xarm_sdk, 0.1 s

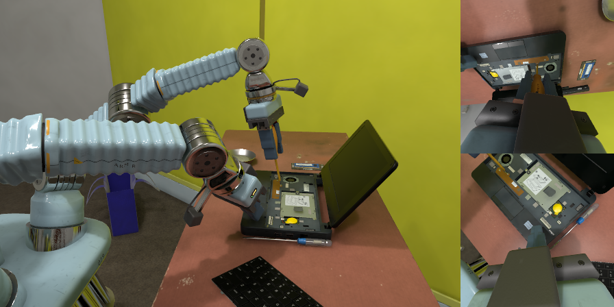R 637 -53 40, 36 50 -78, 81 -58 0, 0. L 669 113 104, 22 -3 -97, 35 93 5, 25. Camera 666 -682 415, -11 92 -37, 99 12 -1
right.set_servo_cartesian([636.6, -53.2, 40.1, 179.7, -38.3, 54.8])
right.set_gripper_position(0)
left.set_servo_cartesian([668.6, 113.0, 104.1, 176.9, 12.8, 158.6])
left.set_gripper_position(226)

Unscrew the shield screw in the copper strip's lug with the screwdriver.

right.set_servo_cartesian([636.6, -52.9, 37.5, 179.7, -38.1, 54.8])
right.set_gripper_position(2)
left.set_servo_cartesian([667.7, 113.1, 109.3, 172.9, 11.0, 139.8])
left.set_gripper_position(0)
